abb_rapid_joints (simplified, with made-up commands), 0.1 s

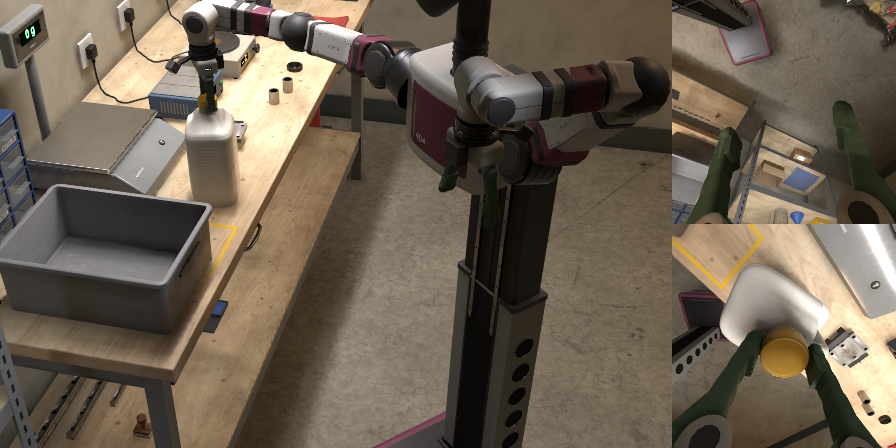R joints 17 84 35 -106 95 -38, 309 -649 265, 0 0 -100, -21 -98 0, 46. L joints 16 138 112 -39 88 -161, 268 291 500, 0 0 -100, 0 100 0, 100. Torso joints 942. Camera 1081 1220 1340, -42 -69 -59, -85 52 -1
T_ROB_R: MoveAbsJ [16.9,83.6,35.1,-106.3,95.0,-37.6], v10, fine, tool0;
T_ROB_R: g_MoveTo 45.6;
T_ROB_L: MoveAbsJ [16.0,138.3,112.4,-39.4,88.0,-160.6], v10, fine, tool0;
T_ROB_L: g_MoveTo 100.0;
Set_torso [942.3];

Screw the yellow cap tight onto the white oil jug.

T_ROB_R: MoveAbsJ [18.8,82.4,32.6,-108.4,94.9,-12.3], v100, fine, tool0;
T_ROB_R: g_MoveTo 36.8;
T_ROB_L: MoveAbsJ [14.8,140.3,112.4,-38.0,86.7,-161.6], v80, fine, tool0;
